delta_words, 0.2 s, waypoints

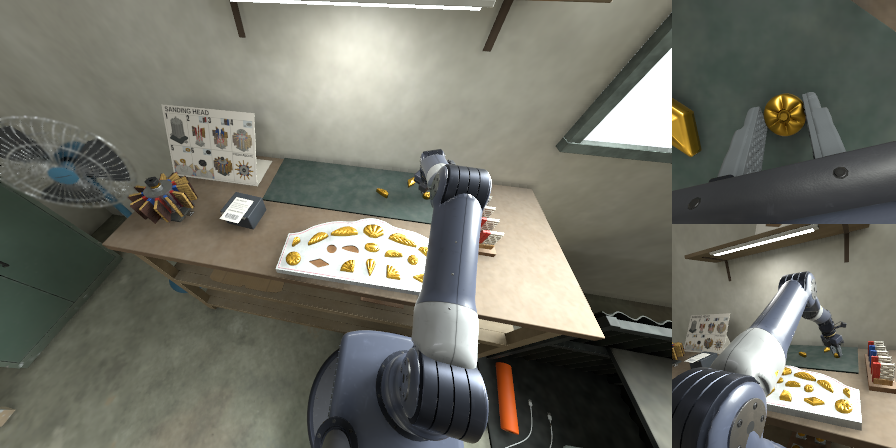R 392 676 690, 29 93 24, 64 0 -77, 33. Base. Camera 707, 0 79 61, 100 0 0

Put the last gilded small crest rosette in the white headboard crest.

R right 0 tipleft 1 close 3 B500500500
